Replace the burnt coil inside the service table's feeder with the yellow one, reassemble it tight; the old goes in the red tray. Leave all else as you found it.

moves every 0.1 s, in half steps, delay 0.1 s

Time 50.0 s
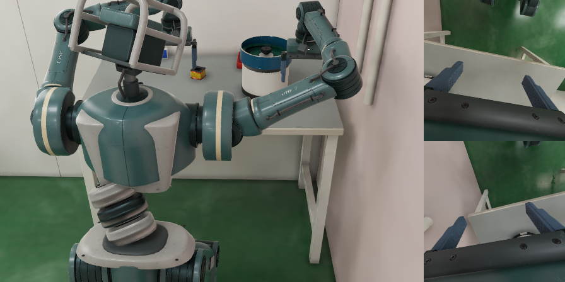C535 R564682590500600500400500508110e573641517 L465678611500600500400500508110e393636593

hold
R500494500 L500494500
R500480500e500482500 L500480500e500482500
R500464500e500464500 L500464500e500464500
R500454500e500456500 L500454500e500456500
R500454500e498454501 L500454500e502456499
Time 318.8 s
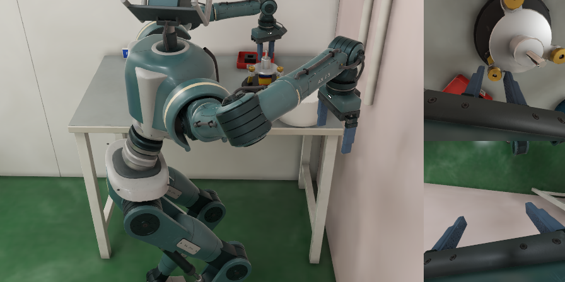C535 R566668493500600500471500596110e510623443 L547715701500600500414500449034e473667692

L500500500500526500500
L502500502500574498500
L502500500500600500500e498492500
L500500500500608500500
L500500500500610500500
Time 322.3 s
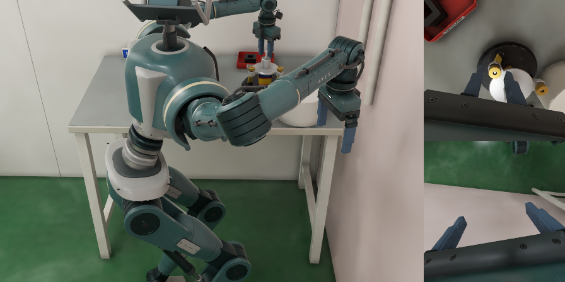C535 R566668493500600500471500596110e510623443 L547711701500600500561500421037e473666692

L510434480500436500500
L516436468500416500500
L524452453500406500500
L529472437500402500500
L533492428500402500500
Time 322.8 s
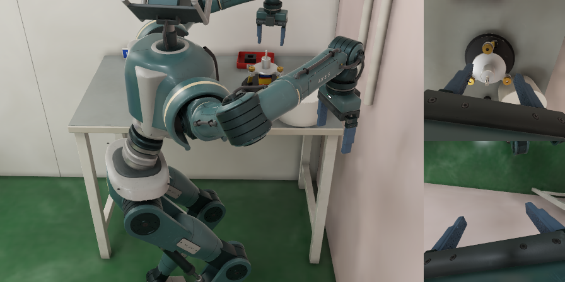C535 R566668493500600500471500596110e510623443 L552695692500600500598500480075e478660691

L536502424500400500500e540498486
L536510424500400500500
L534518424500400500500
L535524426500400500500e541508482
L535526426500400498500e541506482
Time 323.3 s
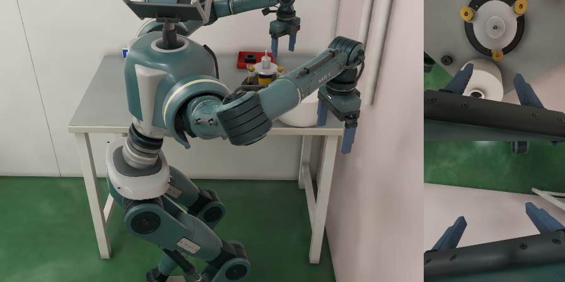C535 R566668493500600500471500596110e510622443 L561697671499600500573500568075e489661687

L535526428500402498500e541506478
L535528428500400498500
L533528428500402498500
L531530429498404500500
L529526437498414500500
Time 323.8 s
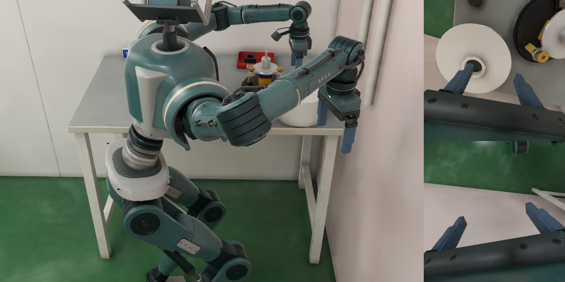C535 R566668493500600500471500596110e510623443 L571705651500600500489500599075e501664680

L522520453500436498500
L513510473500462498500
L506504489500484500500
L502500500500496500500
hold
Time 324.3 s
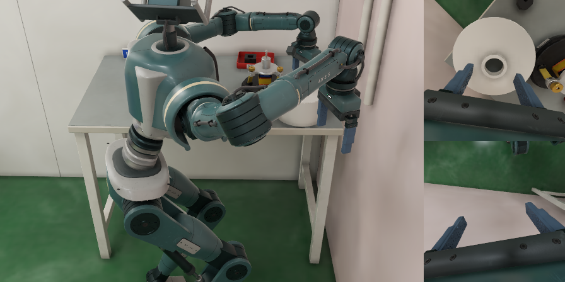C535 R566668493500600500471500596110e510623443 L575709642500600500449500586075e508667674

L498500500
hold
hold
L500518500
L500536498e494510503
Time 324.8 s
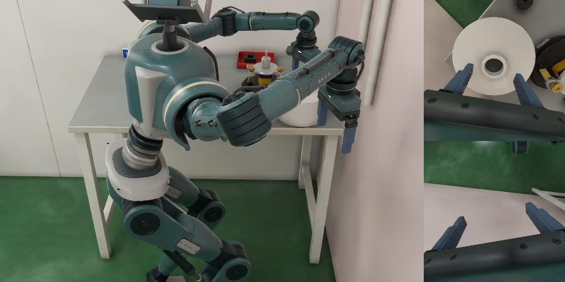C535 R566668493500600500471500596110e510623443 L575709643500600500449500586075e508667674

L500542498
L500536500
L500522500
L500508500
hold
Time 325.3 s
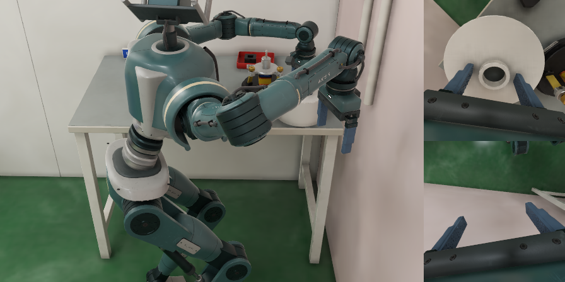C535 R566668493500600500471500596110e510623443 L575718642500600500449500586075e507670674

L500500500500500500467
hold
hold
hold
hold
hold
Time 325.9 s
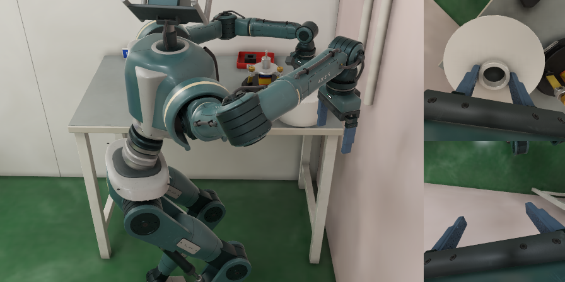C535 R566668493500600500471500596110e510623443 L575718642500600500449500586053e507670674

hold
hold
L498476502
L499450504
L494424511
L487410519
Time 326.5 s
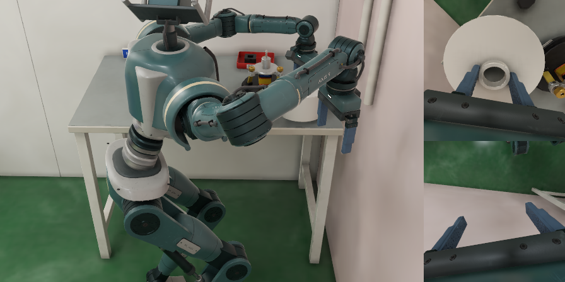C535 R566668493500600500471500596110e510623443 L574711643500600500449500586053e507668674

L484400525
L483398528e484442511
L476404535e472422515
L472408546e461422518
L466414555e458432516
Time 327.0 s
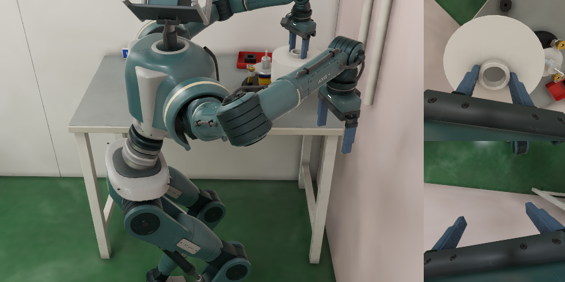C535 R566668493500600500471500596110e510623443 L569685651500600500449500586053e503653678

L459424563e450442518
L453442572e441452521
L446458580e440476526
L443476584e440498528
L445496586e442510527
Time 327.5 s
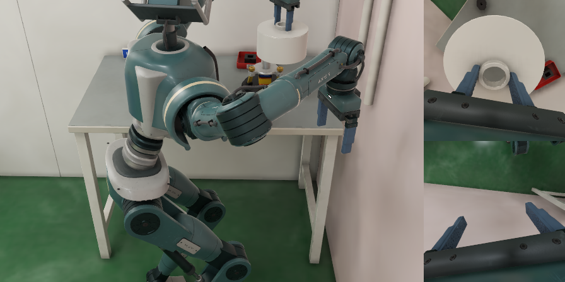C535 R566668493500600500471500596110e510623443 L556669671500600500449501586053e488640683

L451522575e444518525
L461548554
L479576528
L493596507
L500604500
